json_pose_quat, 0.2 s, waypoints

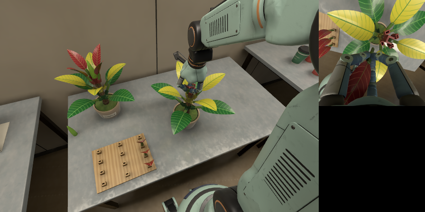R 404 -80 365, 16 -7 -98, -16 -99 4, 3, tips 0 -13 146, 3 2 144, -10 7 146. Base. Head -20 53. Camera 41 184 811, 57 -21 -80, -34 -94 0
{"arm": {"position": [0.404, -0.080, 0.365], "rotation": [0.029, 0.993, -0.077, 0.083], "gripper": 0.003, "thumb": [0.000, -0.013, 0.146], "index": [0.003, 0.002, 0.144], "middle": [-0.010, 0.007, 0.146]}, "base": [0.000, 0.000, 0.000], "head": [-0.352, 0.921]}

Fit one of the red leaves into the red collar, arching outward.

{"arm": {"position": [0.423, -0.110, 0.355], "rotation": [0.038, 0.987, -0.115, 0.103], "gripper": 0.000, "thumb": [0.000, -0.006, 0.142], "index": [0.000, 0.000, 0.142], "middle": [-0.004, 0.001, 0.142]}, "base": [0.000, -0.001, 0.000]}
